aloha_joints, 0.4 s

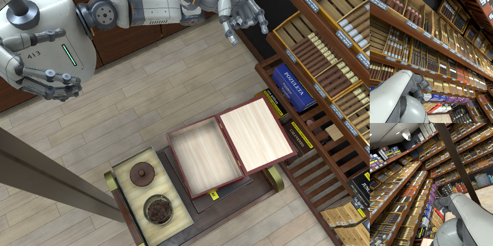R joints 112 26 -39 115 -104 89 -53, 333 58 647, 14 92 -36, 99 -14 1, 96, tips 15 -12 123, 21 106 124, 4 106 125, -13 107 122, -28 104 102. L joints 37 69 26 127 39 -107 116, 394 438 546, 96 -5 -28, -3 -99 10, 45, tips 15 -5 124, 15 -86 125, 6 -44 74, -10 -40 66, -21 -39 60. Torso joints 726. Camera 709 93 1102, -33 18 -93, 49 87 0
[0.640, 1.205, 0.459, 2.221, 0.687, -1.873, 2.026, 0.47, 0.015, -0.005, 0.124, 0.015, -0.086, 0.125, 0.006, -0.044, 0.074, -0.010, -0.040, 0.066, -0.021, -0.039, 0.060, 1.948, 0.456, -0.689, 2.013, -1.819, 1.546, -0.922, 1.00, 0.015, -0.012, 0.123, 0.021, 0.106, 0.124, 0.004, 0.106, 0.125, -0.013, 0.107, 0.122, -0.028, 0.104, 0.102, 0.726]

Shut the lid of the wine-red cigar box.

[0.328, 0.911, 0.744, 2.239, 0.565, -1.860, 1.857, 0.34, 0.015, -0.011, 0.125, 0.015, -0.083, 0.126, 0.006, -0.044, 0.074, -0.010, -0.040, 0.066, -0.021, -0.039, 0.059, 1.946, 0.456, -0.689, 2.015, -1.820, 1.545, -0.921, 1.00, 0.015, -0.012, 0.123, 0.021, 0.106, 0.124, 0.004, 0.106, 0.125, -0.013, 0.107, 0.122, -0.028, 0.104, 0.102, 0.727]
